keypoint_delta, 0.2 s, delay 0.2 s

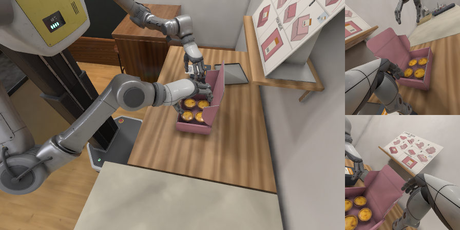R 58 415 352, 42 89 15, 84 -45 32, 85, tips 10 1 134, 25 102 135, 6 103 135, -11 103 131. L 83 541 647, 0 99 -15, -52 13 84, 79, tips 11 -3 134, 25 -99 136, 6 -98 135, -11 -99 131. Base. Camera 1478, -2 81 58, 100 3 0

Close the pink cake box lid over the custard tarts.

R518483540519497503512491479t500500500i500499500m500499500r500500500 L506502508475501454523488485t500500500i500500500m500500500r500500500 B500500500
